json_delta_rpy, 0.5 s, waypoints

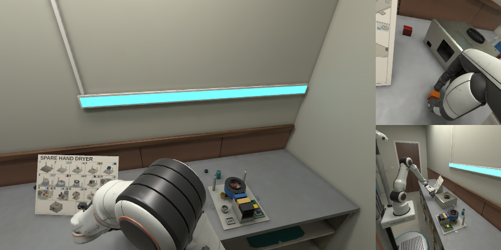R 504 285 41, 12 6 -99, 63 -78 2, 11, tips 22 42 177, 22 88 178, 9 61 105, -14 57 94, -30 55 85. Base. Camera 30 136 776, 86 -21 -47, -24 -97 0

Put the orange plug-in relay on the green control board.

{"arm": {"grip": 0.00, "thumb": {"thumb_x": -0.1, "thumb_y": 9.3, "thumb_z": 0.1}, "index": {"index_x": 0.8, "index_y": -9.7, "index_z": 0.1}, "middle": {"middle_x": 0.1, "middle_y": 0.2, "middle_z": -0.1}, "ring": {"ring_x": -0.1, "ring_y": 0.0, "ring_z": 0.2}, "little": {"little_x": 0.3, "little_y": 0.5, "little_z": -0.5}}, "base": {"forward": 0.2, "left": 0.0, "turn_left": 0.0}}
